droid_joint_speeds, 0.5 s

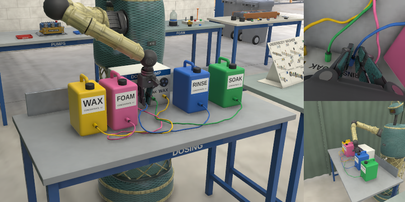R joints 119 51 41 129 97 63 68, 528 -236 63, -14 0 -99, -3 -100 0, 16. Torso joints 694. Base. Camera 2029 -1115 719, -80 49 -35, 52 85 1

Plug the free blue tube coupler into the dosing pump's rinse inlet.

[0.00, 0.01, -0.01, 0.03, 0.03, 0.01, 0.00, 1.00, 0.000, 0.000, 0.000, 0.000]
